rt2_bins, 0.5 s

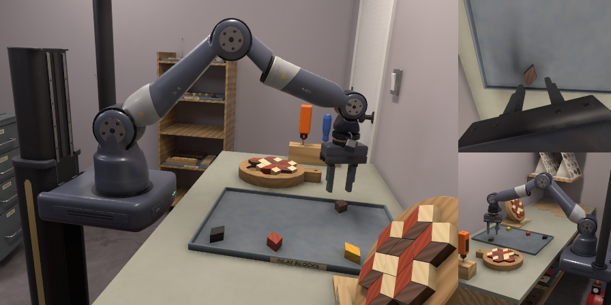R 645 91 68, 0 1 -100, -95 -32 0, 44. Base. Camera 513 -855 404, -17 95 -27, 98 19 4

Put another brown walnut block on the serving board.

0 134 123 119 128 129 125 154 128 128 128
